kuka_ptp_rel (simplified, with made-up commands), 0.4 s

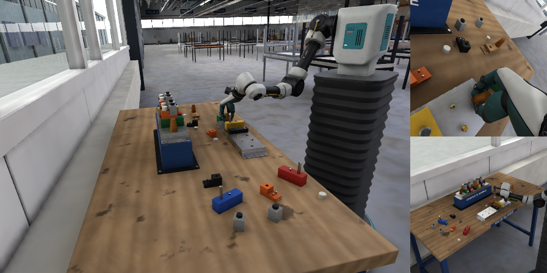R joints 28 6 71 -31 -97 84, 508 -381 924, 1 2 -100, -2 -100 -2, 14, tips 7 34 123, 25 57 123, 7 68 124, -10 43 56, -22 42 51. Torso joints 448. Base. Camera 1407 451 1327, -62 -69 -37, -74 68 -4

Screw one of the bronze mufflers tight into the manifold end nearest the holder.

PTP_REL {A1 3.31, A2 -0.27, A3 -5.03, A4 0.31, A5 -4.74, A6 9.97}
GRIP(0.2)
SET_thumb({thumb_x -1.1, thumb_y -0.1, thumb_z -0.8})
SET_index({index_x 0.0, index_y -0.2, index_z 0.4})
SET_middle({middle_x 0.0, middle_y -1.3, middle_z 0.0})
SET_base({forward 0.4, left 0.0, turn_left 0.04})
